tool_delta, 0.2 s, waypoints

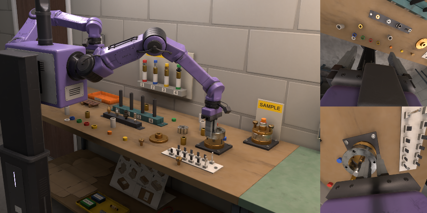R 239 561 1418, 0 100 0, -67 0 -74, 19. L -332 339 1757, 0 100 0, 85 0 -53, 94. Base. Camera 646, 1 30 95, 100 -2 0

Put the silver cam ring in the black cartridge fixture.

R500500528502500500510 L500500500500500500500 B500500500
